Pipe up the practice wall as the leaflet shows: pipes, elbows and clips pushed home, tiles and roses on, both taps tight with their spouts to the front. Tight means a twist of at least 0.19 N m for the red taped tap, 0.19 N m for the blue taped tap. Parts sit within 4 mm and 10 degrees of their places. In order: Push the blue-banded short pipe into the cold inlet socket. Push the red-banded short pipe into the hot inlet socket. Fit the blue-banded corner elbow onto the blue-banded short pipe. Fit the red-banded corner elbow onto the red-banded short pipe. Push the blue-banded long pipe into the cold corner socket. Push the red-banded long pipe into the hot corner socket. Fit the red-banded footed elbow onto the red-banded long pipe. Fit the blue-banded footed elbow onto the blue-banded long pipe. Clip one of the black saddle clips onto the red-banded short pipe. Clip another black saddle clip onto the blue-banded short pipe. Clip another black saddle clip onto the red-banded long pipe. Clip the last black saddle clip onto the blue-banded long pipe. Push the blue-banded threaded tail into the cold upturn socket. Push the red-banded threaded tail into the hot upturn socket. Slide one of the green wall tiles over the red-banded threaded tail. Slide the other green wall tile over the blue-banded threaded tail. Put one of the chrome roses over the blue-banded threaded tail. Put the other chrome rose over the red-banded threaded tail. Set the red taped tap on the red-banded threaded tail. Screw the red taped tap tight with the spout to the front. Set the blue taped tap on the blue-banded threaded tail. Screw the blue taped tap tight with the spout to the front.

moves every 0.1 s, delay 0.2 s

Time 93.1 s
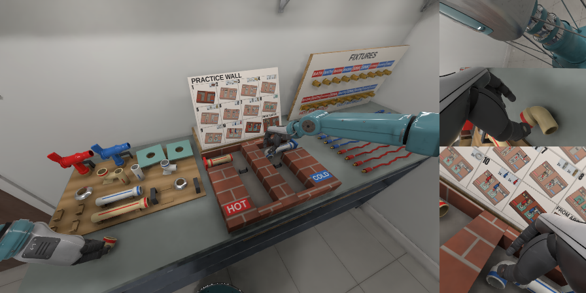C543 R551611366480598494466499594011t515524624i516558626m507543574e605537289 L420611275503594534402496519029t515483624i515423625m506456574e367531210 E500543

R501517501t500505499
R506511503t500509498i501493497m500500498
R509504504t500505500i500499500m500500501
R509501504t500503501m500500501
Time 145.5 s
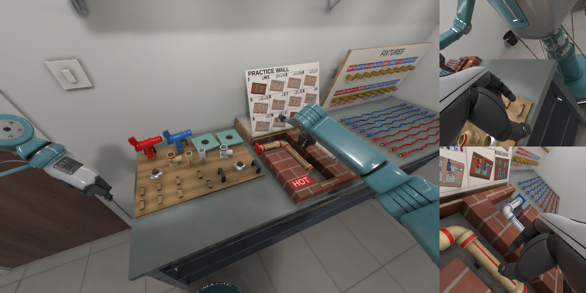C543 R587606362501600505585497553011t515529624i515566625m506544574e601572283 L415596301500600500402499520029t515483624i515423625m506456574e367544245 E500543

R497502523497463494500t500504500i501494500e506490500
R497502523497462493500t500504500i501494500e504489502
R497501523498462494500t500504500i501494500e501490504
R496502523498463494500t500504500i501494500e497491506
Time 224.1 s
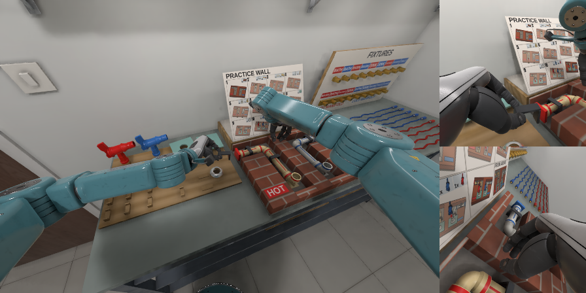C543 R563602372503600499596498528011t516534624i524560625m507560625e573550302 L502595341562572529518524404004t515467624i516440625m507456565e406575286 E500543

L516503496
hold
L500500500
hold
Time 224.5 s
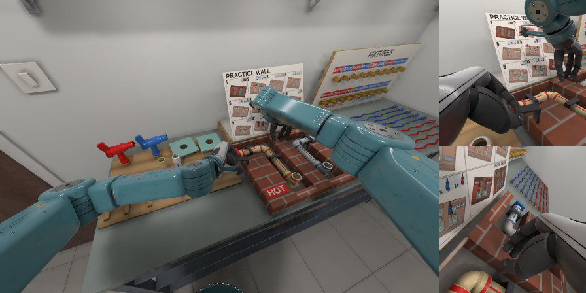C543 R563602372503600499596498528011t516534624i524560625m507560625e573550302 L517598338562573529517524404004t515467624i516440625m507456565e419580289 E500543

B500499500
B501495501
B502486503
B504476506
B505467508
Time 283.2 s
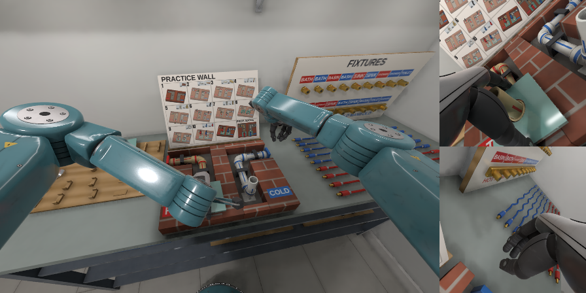C543 R563602372503600499596498528011t516534624i524560625m507560625e573550302 L489610308504600501518500402096t515514622i522393624m504393625e425541302 E500543

Lt500499500i500502500m500502500
Lt500501500i500499500m500499500
Lt500501499i500499499m500498499
Lt500501499i500498499m500498499
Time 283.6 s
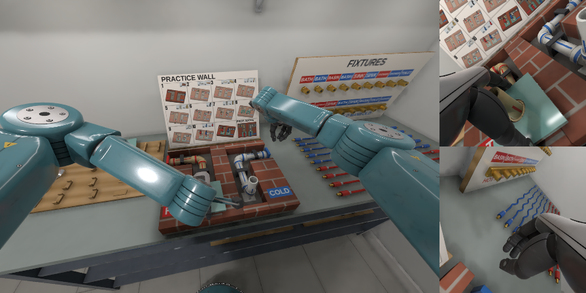C543 R563602372503600499596498528011t516534624i524560625m507560625e573550302 L489611308504600501518500402096t515515621i521392623m504393625e425541302 E500543

Lt500502498i500497498m500497498
Lt500504497i500496497m500496497
Lt500503498i500496497m500495497
hold
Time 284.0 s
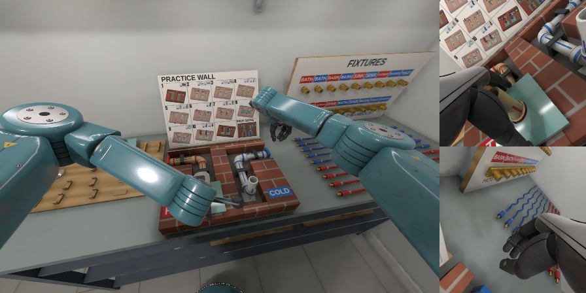C543 R563602372503600499596498528011t516534624i524560625m507560625e573550302 L489610308504600501518500402096t515517620i522390622m504390623e425541302 E500543

Lt500501500
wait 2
L500497500
L500486500
L500475500e497482499
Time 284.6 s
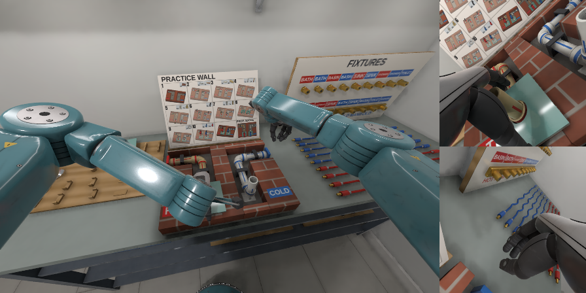C543 R563602372503600499596498528011t516534624i524560625m507560625e573550302 L489610308504600501518500402096t515520618i522386619m504386621e425541302 E500543

L500471500e498479498
L500475499
L500485500
hold
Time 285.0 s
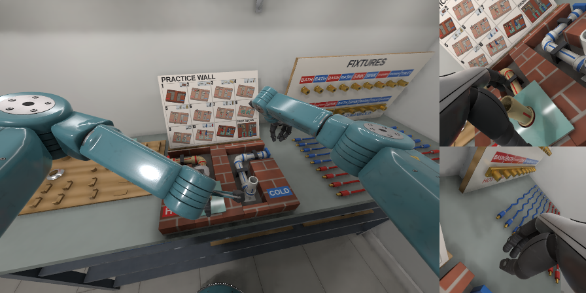C543 R563602372503600499596498528011t516534624i524560625m507560625e573550302 L489602309504600501518500402096t515520618i522386619m504386621e424536301 E500543

hold
hold
L487502509t500502499i500498499m500498499
L472503518500499500500
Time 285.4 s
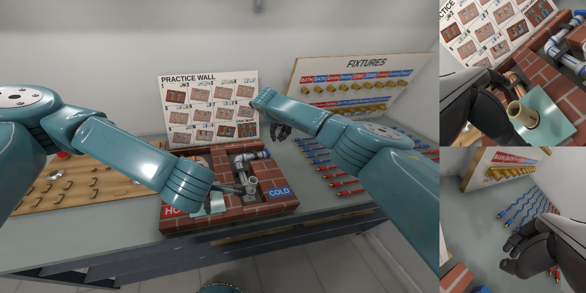C543 R563602372503600499596498528011t516534624i524560625m507560625e573551302 L489598309504600501519500402096t515520618i522386619m504386621e423533301 E500543

L458505526500498500500m500499499
L451505532500498501500e451498479
L447506534500498501500e451497474
L447505534500497501500e456500473
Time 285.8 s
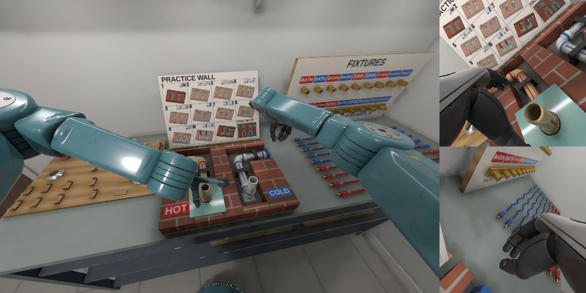C543 R563602372503600499596498528011t516534624i524560625m507560625e573551302 L479600315504600501520500402096t515522618i522385618m504384620e411534297 E500543

L447505534e463502473
L447506534500498501500e468504474
L447506535501497501500e473503476
L446506534501497501500e480503480
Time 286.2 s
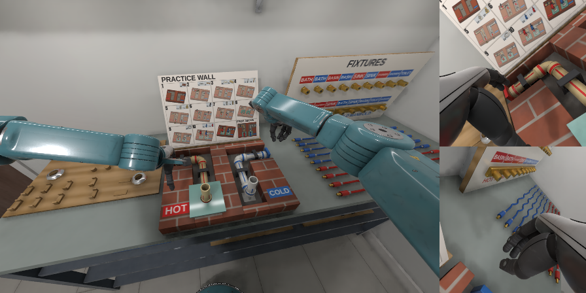C543 R563602372503600499596498528011t516534624i524560625m507560625e573550302 L456602330502600500523500403096t515522617i522385618m504384620e393533286 E500543

L447505534501497501500e485503484
L447506534e488505487
L447506534500498500500e492504491
L447505534501497501500e495503494
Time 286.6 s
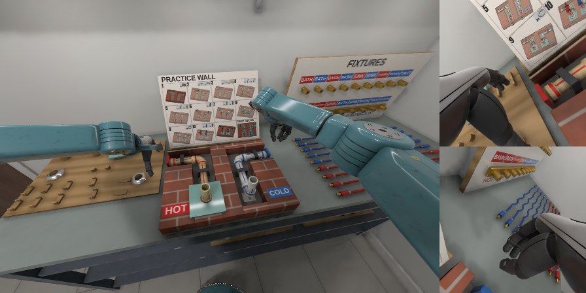C543 R563602372503600499596498528011t516534624i524560625m507560625e573550302 L433604345501600501527501404096t515522617i522385618m504384620e383535277 E500543

L447505534501497501500e500504500
L447507534501497501500e504504505
L449506534501498501500
L452505532501498501500
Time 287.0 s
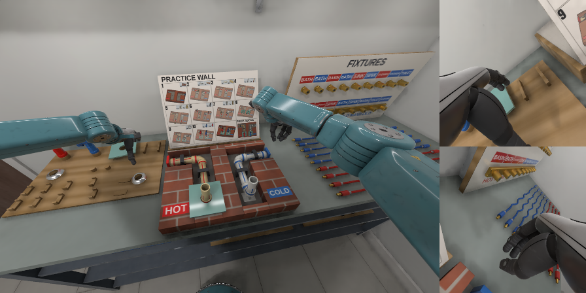C543 R563602372503600499596498528011t516534624i524560625m507560625e573550302 L411607359500600501530501405096t515522617i522385618m504384620e381536275 E500543

L461504525501498501500
L472503518
L487502510
hold
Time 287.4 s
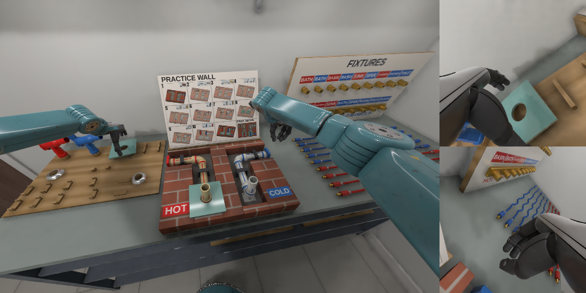C543 R563602372503600499596498528011t516534624i524560625m507560625e573550302 L390609372499600501533501406096t515522617i522385618m504384620e385539279 E500543

L501500501
hold
L500502500500499500500
L500511500
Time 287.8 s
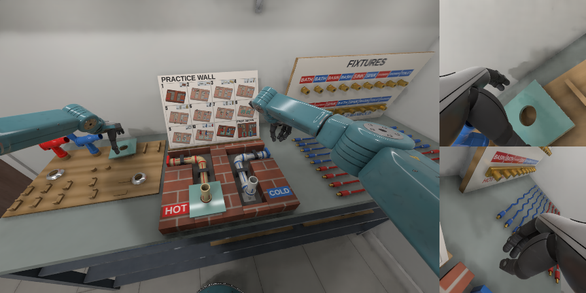C543 R563602372503600499596498528011t516534624i524560625m507560625e573550302 L387610375499600502533502406096t515522617i522385618m504384620e387541281 E500543

L500520501500499500500
L500523501
L501520501
L500512500
